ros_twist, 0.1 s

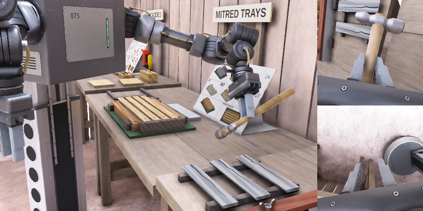R 349 -431 187, 0 0 -100, -100 6 0, 34. L 624 157 162, 34 -47 -82, -68 47 -56, 23. Base. Camera 904 -732 434, -54 80 -26, 83 56 0

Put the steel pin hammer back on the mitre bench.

right_twist: {linear: {x: 0.000, y: 0.000, z: 0.000}, angular: {x: 0.00, y: 0.00, z: 0.00}}
right_gripper: {position: 0.034}
left_twist: {linear: {x: 0.007, y: 0.176, z: -0.031}, angular: {x: 0.48, y: 1.04, z: 0.04}}
left_gripper: {position: 0.000}
cmd_vel: {linear: {x: 0.000, y: 0.000}, angular: {z: 0.00}}
